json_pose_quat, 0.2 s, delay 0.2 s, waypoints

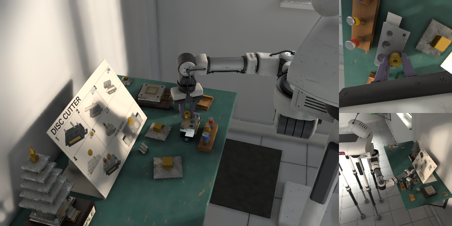R 667 -142 68, 0 0 -100, 66 75 0, 28. Base. Camera 80 832 1021, 43 -63 -64, -84 -55 -3
{"arm": {"position": [0.667, -0.142, 0.068], "rotation": [0.000, 0.353, 0.936, -0.002], "gripper": 0.028}, "base": [0.000, 0.000, 0.000]}

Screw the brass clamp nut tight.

{"arm": {"position": [0.666, -0.142, 0.068], "rotation": [0.000, 0.632, 0.775, -0.002], "gripper": 0.015}}
